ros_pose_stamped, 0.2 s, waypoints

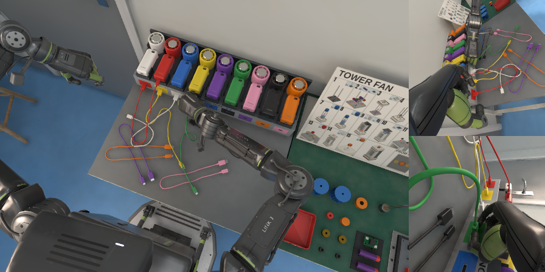R 573 53 35, 71 4 -70, -2 100 4, 4, tips 21 34 106, 19 62 108, 6 46 63, -11 43 56, -22 42 51. L 428 337 223, 1 -1 -100, -28 96 -1, 26, tips 16 -19 106, 16 -75 107, 6 -44 74, -10 -40 66, -21 -39 59. Base. Camera 167 -133 951, 30 10 -95, 35 -94 1
right_pose: {position: {x: 0.5727, y: 0.0532, z: 0.0349}, orientation: {x: -0.004, y: 0.922, z: 0.023, w: 0.387}}
right_gripper: {position: 0.0043}
right_thumb: {thumb_x: 0.0209, thumb_y: 0.0344, thumb_z: 0.1059}
right_index: {index_x: 0.0189, index_y: 0.0618, index_z: 0.1078}
right_middle: {middle_x: 0.0065, middle_y: 0.0456, middle_z: 0.0628}
right_ring: {ring_x: -0.0107, ring_y: 0.0428, ring_z: 0.0556}
right_little: {little_x: -0.0219, little_y: 0.0418, little_z: 0.0506}
left_pose: {position: {x: 0.4285, y: 0.3368, z: 0.2228}, orientation: {x: -0.139, y: 0.990, z: -0.004, w: 0.002}}
left_gripper: {position: 0.0257}
left_thumb: {thumb_x: 0.0161, thumb_y: -0.0188, thumb_z: 0.1064}
left_index: {index_x: 0.0163, index_y: -0.0751, index_z: 0.1074}
left_middle: {middle_x: 0.0063, middle_y: -0.0439, middle_z: 0.0738}
left_ring: {ring_x: -0.0102, ring_y: -0.0400, ring_z: 0.0657}
left_little: {little_x: -0.0212, little_y: -0.0394, little_z: 0.0594}
base: {forward: 0.0000, left: 0.0000, turn_left: 0.000}

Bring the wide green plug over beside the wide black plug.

right_pose: {position: {x: 0.5823, y: 0.0479, z: 0.0306}, orientation: {x: 0.002, y: 0.924, z: 0.012, w: 0.382}}
right_gripper: {position: 0.0000}
right_thumb: {thumb_x: 0.0216, thumb_y: 0.0593, thumb_z: 0.0888}
right_index: {index_x: 0.0231, index_y: 0.0383, index_z: 0.0907}
right_middle: {middle_x: 0.0065, middle_y: 0.0452, middle_z: 0.0623}
right_ring: {ring_x: -0.0099, ring_y: 0.0435, ring_z: 0.0555}
right_little: {little_x: -0.0219, little_y: 0.0420, little_z: 0.0503}
left_pose: {position: {x: 0.4295, y: 0.3368, z: 0.2223}, orientation: {x: -0.139, y: 0.990, z: -0.004, w: 0.002}}
left_thumb: {thumb_x: 0.0165, thumb_y: -0.0188, thumb_z: 0.1064}
left_index: {index_x: 0.0163, index_y: -0.0751, index_z: 0.1073}
left_middle: {middle_x: 0.0063, middle_y: -0.0438, middle_z: 0.0736}
left_ring: {ring_x: -0.0103, ring_y: -0.0399, ring_z: 0.0654}
left_little: {little_x: -0.0215, little_y: -0.0394, little_z: 0.0588}
